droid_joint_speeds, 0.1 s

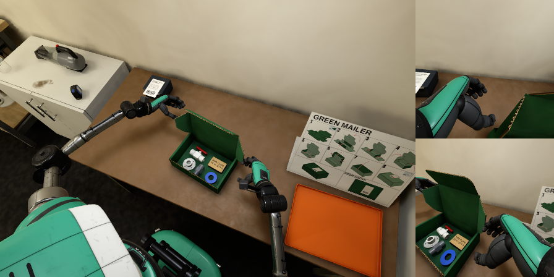R joints 41 45 -30 108 67 -58 32, 546 -105 174, -4 57 -82, 97 23 12, 52, tips 15 13 124, 21 80 125, 4 80 125, -13 81 121, -27 83 109. L joints 54 64 -48 90 84 -32 51, 641 274 180, 26 -74 -62, -94 -33 0, 52, tips 15 -13 124, 21 -81 125, 4 -80 125, -13 -81 122, -27 -83 109. Torso joints 238. Base. Camera 240 -224 1027, 36 32 -87, 56 -83 -7

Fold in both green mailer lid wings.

[-0.15, -0.17, 0.17, -0.11, -0.63, 0.26, 1.02, 0.46, 0.000, 0.000, 0.000, 0.000, 0.000, 0.000, 0.000, 0.000, 0.000, 0.000, 0.000, 0.000, 0.000, 0.000, 0.000, 0.00, -0.01, 0.00, -0.01, 0.00, 0.00, -0.01, 0.46, 0.000, 0.000, 0.000, 0.000, 0.000, 0.000, 0.000, 0.000, 0.000, 0.000, 0.000, 0.000, 0.000, 0.000, 0.000, 0.000, 0.000, 0.000, 0.00]
